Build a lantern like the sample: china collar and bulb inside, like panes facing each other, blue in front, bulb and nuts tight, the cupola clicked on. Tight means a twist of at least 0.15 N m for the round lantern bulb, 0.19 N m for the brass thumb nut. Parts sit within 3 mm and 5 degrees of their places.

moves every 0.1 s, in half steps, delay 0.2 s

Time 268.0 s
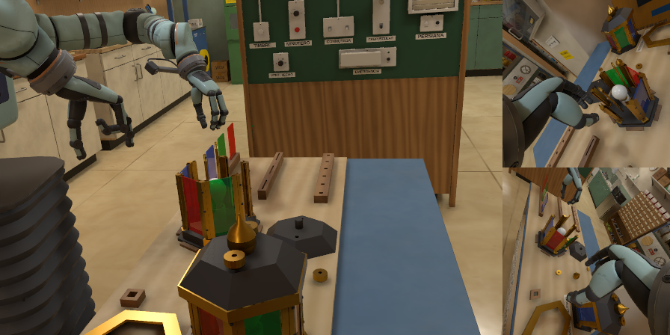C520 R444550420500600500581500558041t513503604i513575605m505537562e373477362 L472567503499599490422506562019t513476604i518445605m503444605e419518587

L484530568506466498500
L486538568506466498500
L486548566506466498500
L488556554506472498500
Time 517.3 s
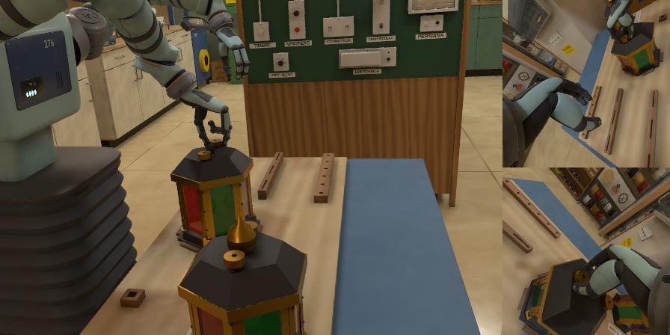C520 R476572487500600499598500481014t513521604i512558606m506537560e442488429 L485550555500600500435500576034t513484604i520438605m506438605e417496622

Rt486506500i513494500
Rt491507500i508493499
Rt499508500i501492499
Rt505510499i496491498
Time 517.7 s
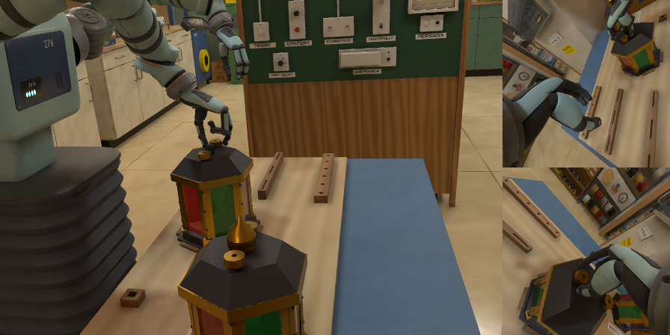C520 R476572487500600499598500480013t502521604i524556606m506537560e442488430 L485550555500600500435500576034t513484604i520438605m506438605e417496622

Rt507509499i494491498
Rt507505500i495494499
Rt507505500
Rt508504499i495495498
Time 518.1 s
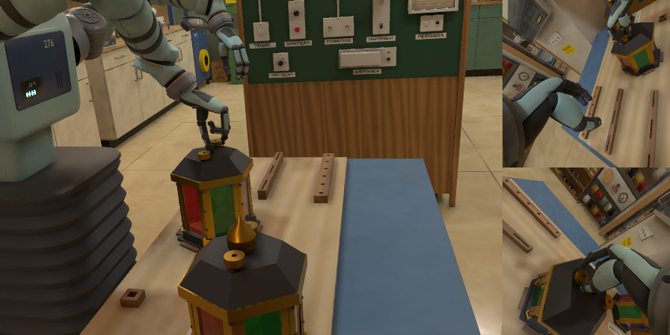C520 R476572488500600499598500481003t501528604i524550606m506537560e442488430 L485550555500600500435500576034t513484604i520438605m506438605e417496622

Rt509505499i494495498
Rt510505498i494495497
Rt511505498i494495497
Rt511506498i494494497
Rt511506498i496493498
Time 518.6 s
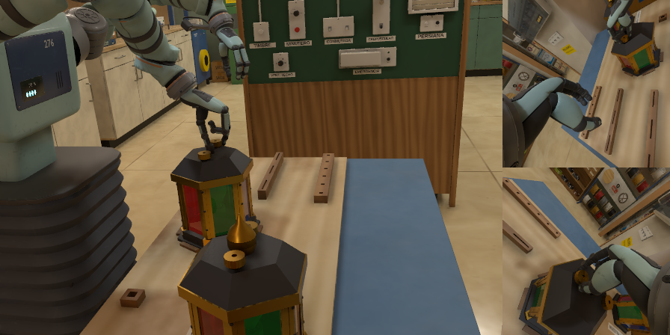C520 R476572488500600499598500481006t503526604i520552606m506537560e442488430 L485550555500600500435500576034t513484604i520438605m506438605e417496622

Rt510507499
Rt508505499i499495499
Rt507500500i498501500
Rt507495500i497505500
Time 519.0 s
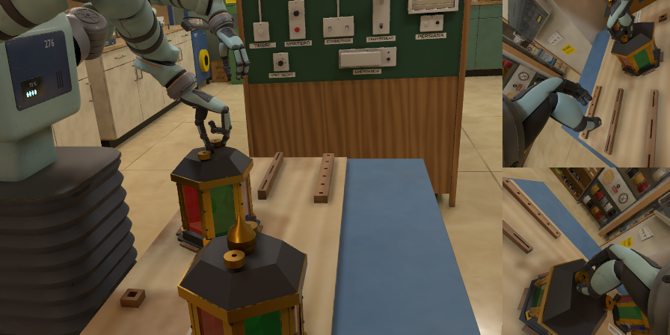C520 R476572488500600499598500481009t507524604i515554606m506537560e442488430 L485550555500600500435500576034t513484604i520438605m506438605e417496623

hold
hold
Rt500499501i500501500
hold
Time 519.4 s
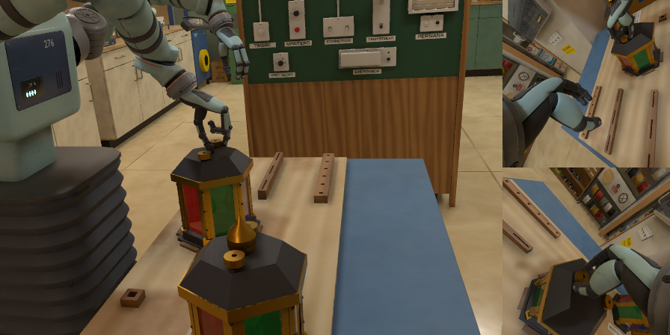C520 R476572487500600499598500481015t513520604i512558606m506537560e442488429 L485550555500600500435500576034t513484604i520438605m506438605e417496622

Rt500500499
Rt499500500m500500501
Ri501501500m499500502
hold
Rt499498500i500504499
Rt500498500i500504499
hold
